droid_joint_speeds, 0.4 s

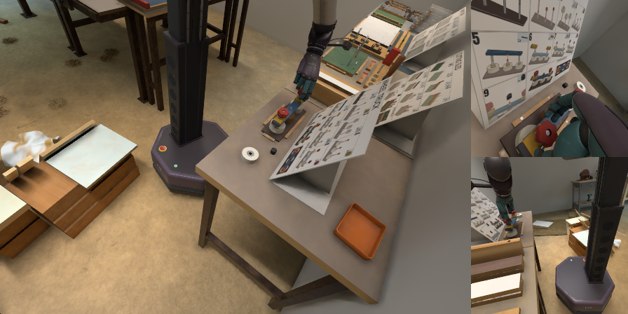R joints -1 86 47 100 70 -81 -19, 448 177 921, 1 1 -100, 60 -80 0, 50, tips 15 14 124, 24 80 126, 7 79 126, -10 40 66, -21 39 60. Torso joints 928. Base. Camera 794 -557 1412, -39 49 -78, 62 76 17

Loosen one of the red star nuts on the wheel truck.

[0.07, 0.27, 0.33, -0.78, 1.00, -0.36, 1.03, 0.47, 0.000, 0.000, 0.000, 0.000, 0.000, 0.000, 0.000, 0.000, 0.000, 0.000, 0.000, 0.000, 0.000, 0.000, 0.000, 0.000, 0.000, 0.000, 0.000]
